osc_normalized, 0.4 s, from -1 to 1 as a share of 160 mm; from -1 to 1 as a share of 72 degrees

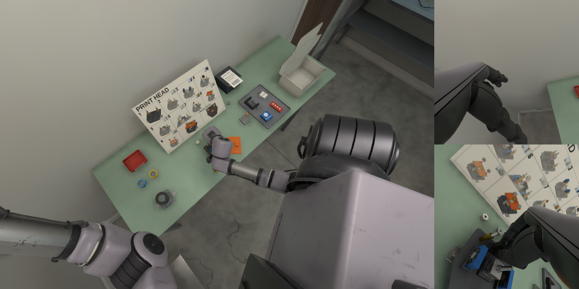R 352 -379 912, -9 -27 -96, 91 -41 3, 6, tips 14 35 124, 21 55 126, 5 56 125, -12 43 56, -28 40 50. L 607 141 1349, 0 0 -100, -100 0 0, 96, tips 15 12 123, 26 -105 124, 5 -106 125, -16 -106 122, -40 -102 103. Base. Head -66 68. Camera 183 -52 1764, 15 -34 -93, -92 -40 0

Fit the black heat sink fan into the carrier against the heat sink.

[0.001, 0.001, -0.013, -0.013, 0.006, 0.000, 1.00, 0.000, 0.000, 0.000, 0.000, 0.000, 0.000, 0.000, 0.000, 0.000, 0.000, 0.000, 0.000, 0.000, 0.000, 0.000, 0.000, 0.000, 0.000, 0.000, 0.000, 0.000, -1.00, 0.000, 0.000, 0.000, 0.000, 0.000, 0.000, 0.000, 0.000, 0.000, 0.000, 0.000, 0.000, 0.000, 0.000, 0.000, 0.000, 0.000, 0.000, 0.000, 0.000]
